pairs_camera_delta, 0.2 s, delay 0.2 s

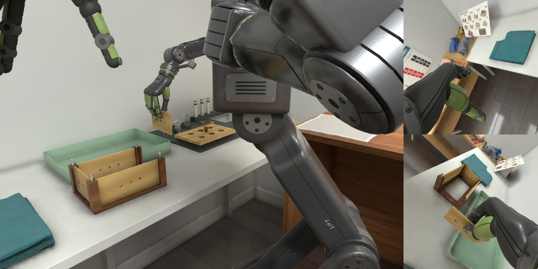R -148 -74 1062, 4 95 31, -64 26 -73, 2, tips 15 37 125, 21 55 127, 4 54 125, -12 49 122, -28 50 109. L -158 -82 322, 4 95 31, 99 -7 10, 96, tips 15 12 123, 21 -106 124, 4 -106 125, -13 -107 122, -28 -104 102. Base. Camera 1192, -3 -95 -31

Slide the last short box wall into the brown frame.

R: position x=-18 y=+24 z=-93 rotation rx=-0.4 ry=+0.4 rz=+0.4 grip=-2 thumb thumb_x=-1 thumb_y=+9 thumb_z=-3 index index_x=+0 index_y=-8 index_z=-3 middle middle_x=+0 middle_y=+0 middle_z=+0 ring ring_x=+0 ring_y=-3 ring_z=-2 little little_x=+0 little_y=+0 little_z=+0 | L: position x=+0 y=+0 z=+0 rotation rx=+0.0 ry=+0.0 rz=+0.1 | base forward=+0 left=+0 turn_left=+0.0
